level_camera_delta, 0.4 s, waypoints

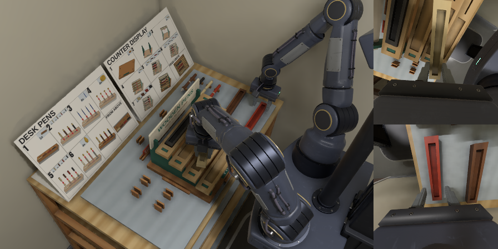R 316 1174 1010, 0 100 0, -84 0 54, 47. L 60 1022 672, 0 100 4, 98 1 -21, 30. Base. Camera 2058, 0 79 61, 100 -1 0

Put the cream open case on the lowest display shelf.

R499500501 L543581509501535499471 B500500500
